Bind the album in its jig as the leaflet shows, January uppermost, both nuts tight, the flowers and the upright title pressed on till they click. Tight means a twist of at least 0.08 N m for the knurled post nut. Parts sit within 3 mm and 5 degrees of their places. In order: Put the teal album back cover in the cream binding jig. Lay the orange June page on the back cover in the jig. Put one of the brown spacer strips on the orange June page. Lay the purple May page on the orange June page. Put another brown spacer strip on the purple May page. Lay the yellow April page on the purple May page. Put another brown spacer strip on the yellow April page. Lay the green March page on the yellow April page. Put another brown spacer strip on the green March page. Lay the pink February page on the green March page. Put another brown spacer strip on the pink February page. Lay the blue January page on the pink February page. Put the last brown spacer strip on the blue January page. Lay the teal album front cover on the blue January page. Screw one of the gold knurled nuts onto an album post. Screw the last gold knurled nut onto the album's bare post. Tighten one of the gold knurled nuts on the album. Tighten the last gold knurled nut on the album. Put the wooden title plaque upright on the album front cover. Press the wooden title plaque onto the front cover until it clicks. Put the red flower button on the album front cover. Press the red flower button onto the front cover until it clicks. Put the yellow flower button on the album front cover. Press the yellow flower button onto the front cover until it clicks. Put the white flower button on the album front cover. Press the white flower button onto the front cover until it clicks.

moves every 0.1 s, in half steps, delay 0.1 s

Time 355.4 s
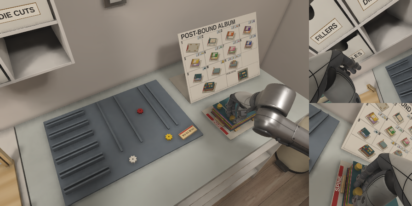C548 R577658376500600500479500598014t516533634i525565635m505563635r489545561e653634304 L419578316500600500566500425103t509510633i525388635m507387635r489387631e421553212

Rt500503500i500500501m502500500r500498510
R500502498t501511497i499496499m501495498r500498508
Rt502519494i499492497m501491496r500500503
R500502498t502520493i499491497m500491496r500500497
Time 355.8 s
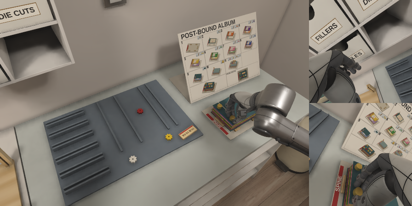C548 R577658376500600500479500598014t516534634i525565635m506564635r489543568e652634304 L419578316500600500566500425103t509510633i525388635m507387635r489387631e421553212

Rt501517495i499493498r500500497
Rt502525490i498489496m499488494r500500497
R500502498t504538482i497483493m498481491r500501497
Rt505538481i497482493m499481490r500501497
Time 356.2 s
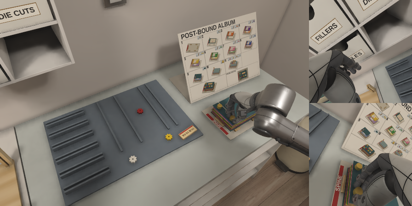C548 R577658376500600500479500598011t516536633i525564635m507563634r489544565e653634304 L419578316500600500566500425103t509510633i525388635m507387635r489387631e421553212

R500504500t505538481i497481492
Rt504538481i497480492m501487493r500501498
R496504498t504539481i496482493
R496502498498512500500t505538480r500501499
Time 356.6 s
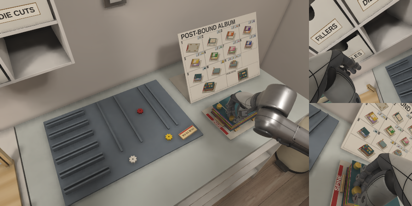C548 R578658376499600500480500598007t516537633i527563634m507558633r489545562e653634304 L419578316500600500566500424103t509510633i525388635m507387635r489387631e421553212

R494502498498538500500t505539480i495480492m501493496r500501499
R494504500500558500500t504538480i495478491m501501501
R494504502500564498500t505537481i495481492m501498499
R494504502498554498500t502522491i496489496m500498499
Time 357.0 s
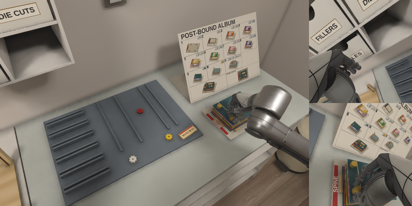C548 R578658376499600500504500600002t517538633i528564635m505549628r489546560e643639301 L419578316500600500566500424103t509510633i525388635m507387635r489387631e421553212

R492502502498528500500t500502500i498499500m499498500
Rt500499500i499501500m499500500
Rm500501501
Rt500500499i500502500m500503501
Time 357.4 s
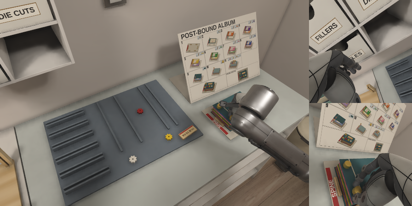C548 R577658376500600500528500596003t516536634i528564635m505547627r489546560e633642300 L418578316500600500566500424103t509510633i525388635m507387635r489387631e421553212

Ri500502500
Ri500502500m500504502
Ri499503500m500504502
Rm500505503
Rt500499501i498502501m500512507r500497508
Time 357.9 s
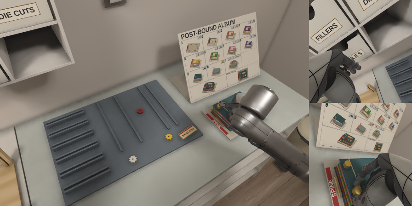C548 R577658376500600500528500596006t516535633i528566635m505548626r489546560e633643300 L419578316500600500566500425103t509510633i525388635m507387635r489387631e421553212

Rt500504500i498498500m501513509r500497510
R500500500t501510498i498495499m501510507r500499506
Rt501515495i498492497m501507505r500501498
R500502502t501512496i498491497m501506504r500500497
